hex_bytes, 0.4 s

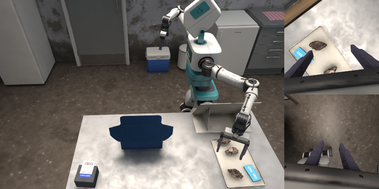R 149 998 1776, -14 99 3, 24 0 97, 50. L 501 1159 764, -9 98 -18, -91 -1 41, 123. Base. Camera 1333, -1 66 75, 100 2 0

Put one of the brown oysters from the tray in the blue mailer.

8008008008008008009CB7EA482B1779D8089EB0AB800800800
